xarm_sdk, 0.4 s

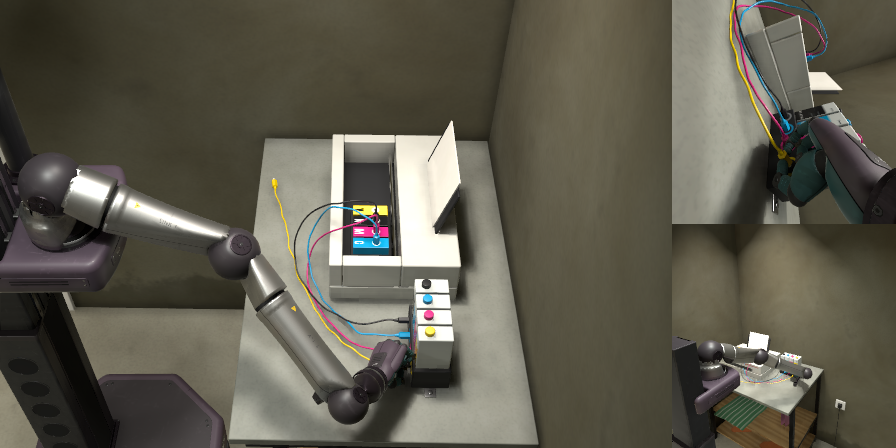R 715 -112 31, 62 23 -75, 7 94 34, 1, tips 18 35 106, 18 58 107, 6 45 63, -10 43 56, -22 42 51. Base. Camera 563 -1030 1448, 1 69 -73, 100 -1 0
arm.set_servo_cartesian([715.3, -111.9, 30.8, 155.5, 34.3, 161.4])
arm.set_gripper_position(10)
arm.move_thumb(18.4, 35.3, 105.9)
arm.move_index(18.3, 58.2, 107.4)
arm.move_middle(6.2, 44.7, 62.6)
arm.move_ring(-10.3, 43.3, 56.0)
arm.move_little(-21.8, 42.1, 50.8)
base.move(0.0, 0.0, 0.0)

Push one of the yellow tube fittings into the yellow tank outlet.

arm.set_servo_cartesian([718.2, -113.2, 34.0, 154.2, 37.5, 160.2])
arm.set_gripper_position(2)
arm.move_thumb(18.6, 42.4, 102.9)
arm.move_index(20.4, 50.1, 103.6)
arm.move_middle(6.2, 44.7, 62.7)
arm.move_ring(-10.7, 43.8, 55.2)
arm.move_little(-21.7, 41.7, 50.5)
base.move(0.2, -0.1, 0.0)
